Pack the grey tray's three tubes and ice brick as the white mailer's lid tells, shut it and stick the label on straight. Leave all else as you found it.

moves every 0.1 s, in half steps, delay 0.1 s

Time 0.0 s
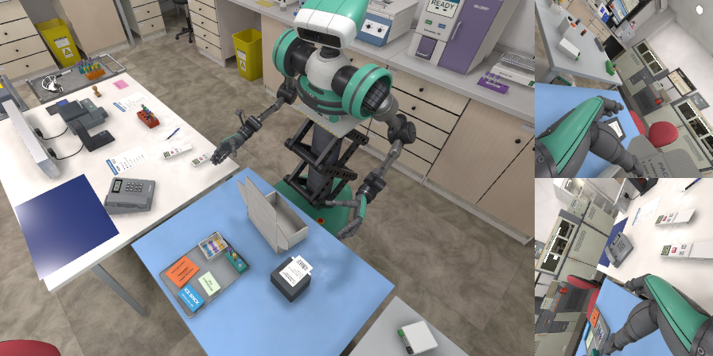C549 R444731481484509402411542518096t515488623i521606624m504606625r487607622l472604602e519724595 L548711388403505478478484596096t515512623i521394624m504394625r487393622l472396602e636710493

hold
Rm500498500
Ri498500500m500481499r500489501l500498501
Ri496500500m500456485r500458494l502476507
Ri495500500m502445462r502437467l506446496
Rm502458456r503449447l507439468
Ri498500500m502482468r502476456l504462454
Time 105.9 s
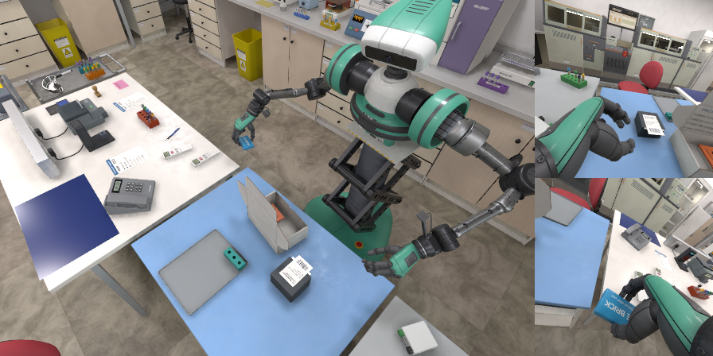C549 R468737510506599489409501459047t514514625i524576625m506577625r490543556l478542551e551709577 L569716354433565537559514580024t515474624i524435625m506434625r490460566l478461560e688679396

R545488397494486497500 L470514517473544497500t500496499i500502499m500502499r500500499l501500499
R545488397494488497500 L471514518472546499500t499503501i500497500m500498500r500500501l500500501
R545488397495488496500 L472514520474546503500
R545490395496490497500 L474514519475544505500i500497501m500498501
R542492394497490499500 L477516520476544506500
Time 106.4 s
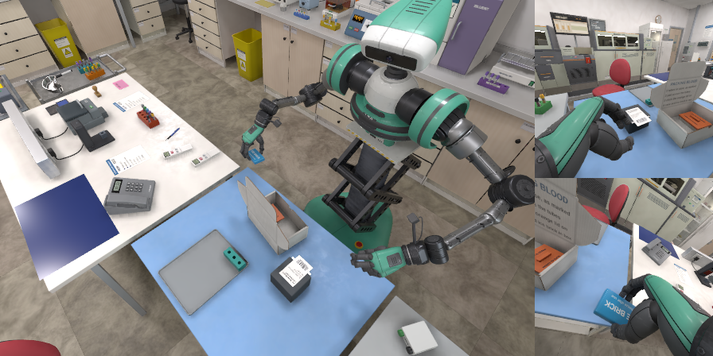C549 R480734484510598486414502450047t514514625i524576625m506577625r490543556l478542551e544713566 L563720359450575544584528547023t515472624i523434625m506434625r490460566l479461560e678686390

R541494393498492501500 L477516520475544509500
R541496393499494503500 L478516522475546509500
R541498393502496503500 L478514522475546509500
R538498392505498504500 L478514522477546508500e446520485
R537500390506498506500 L476516523477544508500
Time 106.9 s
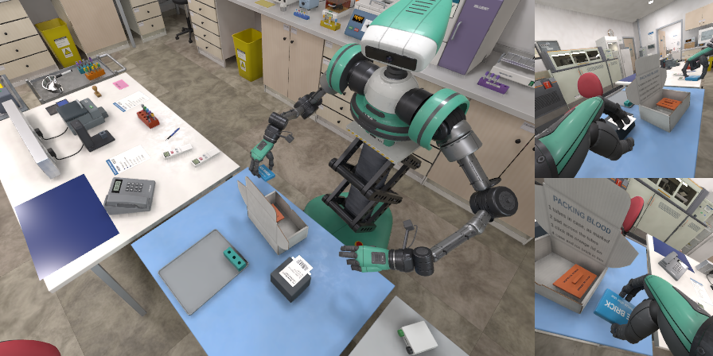C549 R490733457509599487417501445047t514514625i524576625m506577625r490543556l478542551e538718546 L557724364462581545591540504024t515472624i524434625m506433625r490460566l479461560e666694387

R537500390506498506500 L477514520475544509500
R537502390506500506500 L478516522475544509500
R535502391507500508500 L478514522477546508500
R537502390507500508500e484482406 L477514524477546508500
R537502390507498508500e466464414 L476512523477546508500
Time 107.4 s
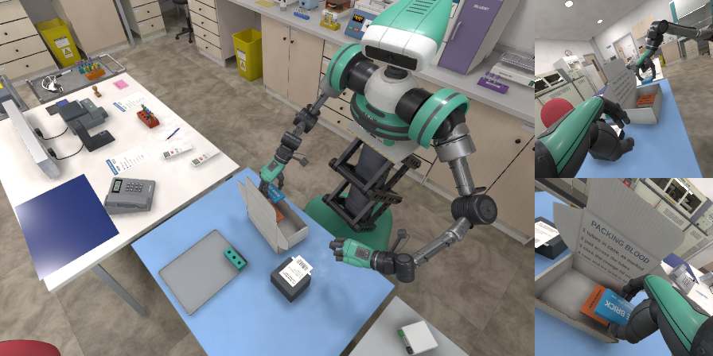C549 R500734430504600494417499444047t514514625i524576625m506577625r490543556l478542551e536717521 L552729369473588540581543461024t515472624i524434625m506433625r490460566l479461560e651698384

R535502391506500506500e467456413 L479514523475544509500
R532506397506500506500e492462411 L479514523475544509500
R527518421505500504500e511478430 L480514522479540507500
R519526448e515490457 L484510516482532505500
R509522479 L491504509490518503500
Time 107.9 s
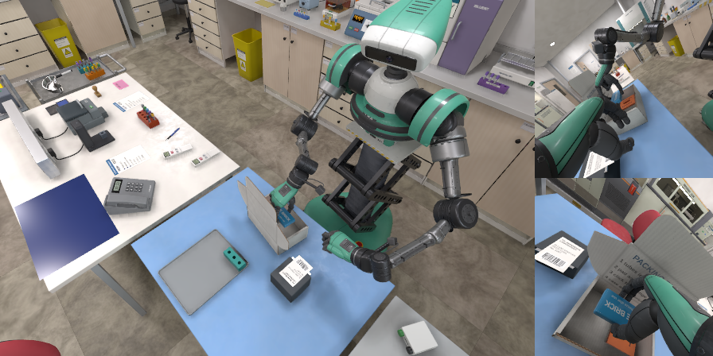C549 R507736407499600499417498444047t514514625i524576625m506577625r490543556l478542551e533710504 L547732374479593531560538429024t515472624i524434625m506433625r490460566l479461560e640699383

R502508495498500501500 L497500506496508500500
hold
hold
hold
R495520503
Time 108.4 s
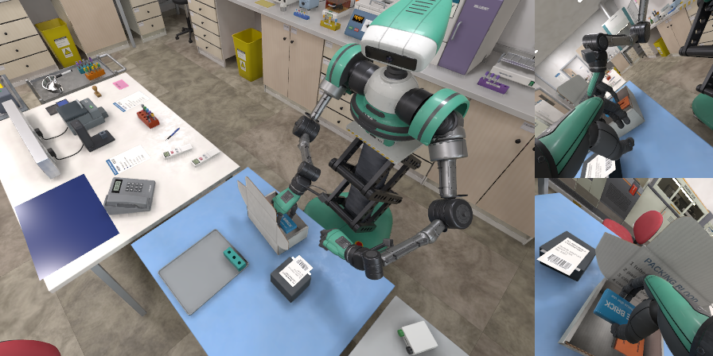C549 R508739404498600499417498444047t514514625i524576625m506577625r490543556l478542551e534709502 L546733375481594529553534422024t515472624i524434625m506433625r490460566l479461560e637698382

R492544507500498500500
R494566506
R499572503
R500574500
R501572502
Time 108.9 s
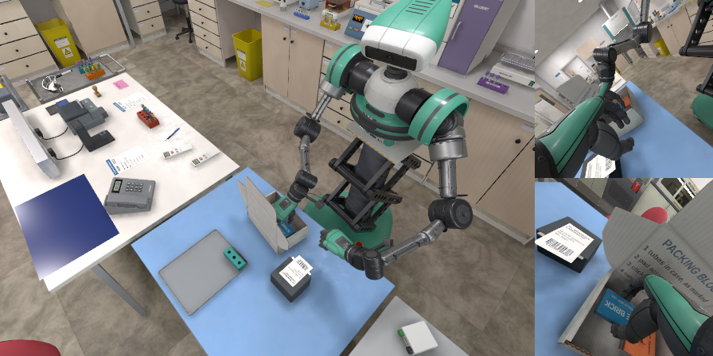C549 R507754405498600499418498443047t514514625i524576625m506577625r490543556l478542551e537712505 L546733375481594529553535423024t515472624i524434625m506433625r490460566l479461560e637698382

R500554500
R501536502
R500514500
hold
hold
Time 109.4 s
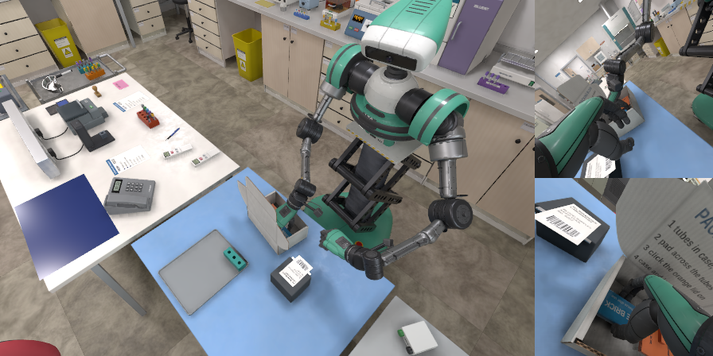C549 R507762405498600499418498443047t514514625i524576625m506577625r490543556l478542551e539714505 L546733375481594529553535423024t515472624i524434625m506433625r490460566l479461560e637698382

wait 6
R500500500
hold
R500500500
hold
hold
R501500502
R501502502
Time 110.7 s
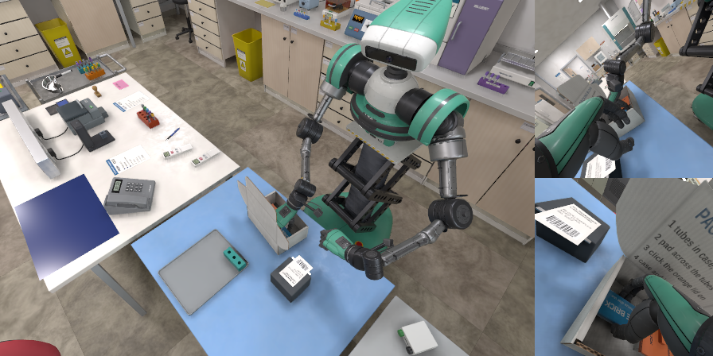C549 R507763405498600499418498443047t514514625i524576625m506577625r490543556l478542551e539714505 L546733375481594529553535423024t515472624i524434625m506433625r490460566l479461560e637698382

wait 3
R500502500t501512498i500495499m499495499
Rt500504500i500498500m500498500
Rt500499500i500501500m500501500
Rt500499500i500501500
Rt500498500i500502500m500502500
Rt500498500i500502500m500502500
Rt500496500i500505500m500505500r500499501l500499501
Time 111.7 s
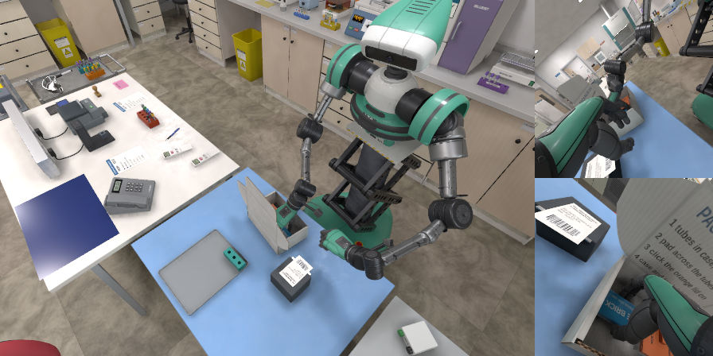C549 R507763405498600499418498443052t514512625i524578625m506579625r490543556l478542551e539714505 L546733375481594529553535423024t515472624i524434625m506433625r490460566l479461560e637698382

Rt501498500r500497503l500500503
Rr500498506l500499504
Rr500499504l501498506
Rt500501500r500500503
Rr500501504l500499502
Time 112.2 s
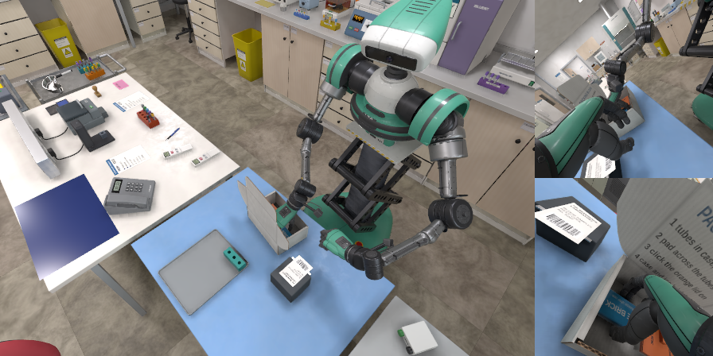C549 R507763405498600499418498443059t515510625i524583625m506583625r490540561l478540556e539714505 L546733375481594529553535423024t515472624i524434625m506433625r490460566l479461560e637698382

Rl500500502
Rr500501503
Rr500500502
hold
R504486503t500505500i500494500m500495500r500499501l501499501 L497500502
R508464507t500511500i500489500m500489500 L489502504
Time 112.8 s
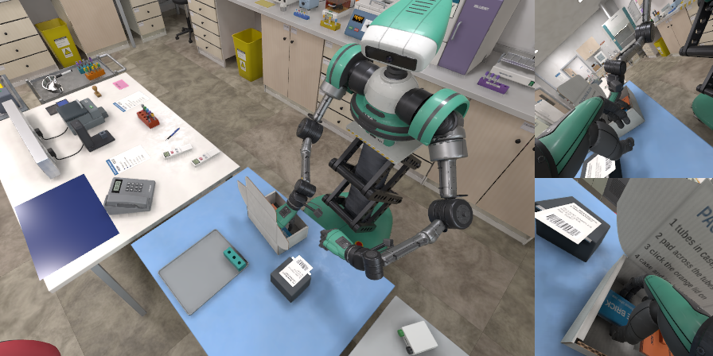C549 R507763405498600499418498443058t515510625i524583625m506583625r490541566l478540559e539714505 L546733375481594529553535423024t515472624i524434625m506433625r490460566l479461560e636698382

R515444510t500511500i500488500m500488500e488496511 L478504510
R518434513t500511500i500488500m500488500 L468506513
R518428513t500510500i500494500m500495500 L463508516
R516426512t500504500i500494500m500495500 L463510516
R508416510497500499500t500504500m500496500 L465508515501498502500
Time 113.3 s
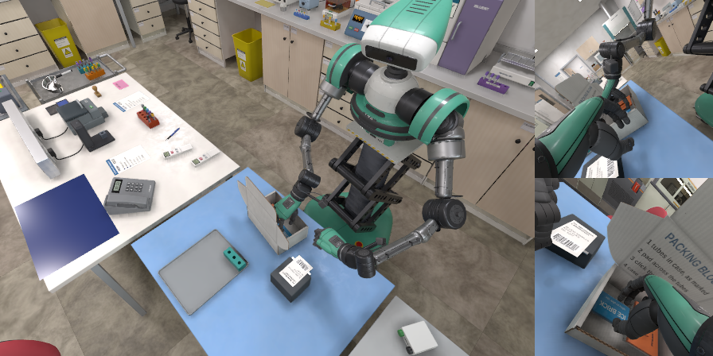C549 R511748408498600499418497443027t515526625i524567626m506568625r490540566l479539560e537713507 L539735378481594529553535423024t515472624i524434625m506433625r490460566l479461560e630699384

R495404507492498498500t500503499m500498499 L469506515
R484394504486498496500t501509498i499495499m500496499r500500498l500501498e463476503 L473506517
R480390502484498495500t500501500i499500500m500499500r499500500l500501500e447462504 L471508525
R479388503485500497500i500501500r500500501e435448507 L468510534
R479390503485500497500r500500501l500500501e431440508 L467510544
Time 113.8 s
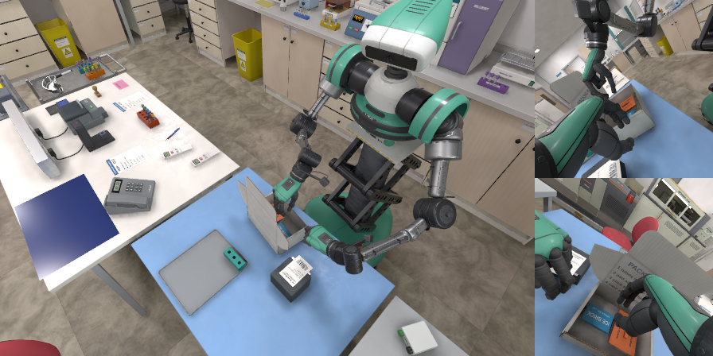C549 R509723408500599489418494443017t515531624i523563625m506564625r490540565l479540559e527706508 L531737383480594529553535423024t515472624i524434625m506433625r490460566l479461560e624701386

R479390503484498495500e446446505 L471508546
R479390503484498495500e466458496 L473508547499500503500
R478390501484498495500e478466489 L478506542
R475396500486500496500 L483508539
R467418491489500497500 L484508529
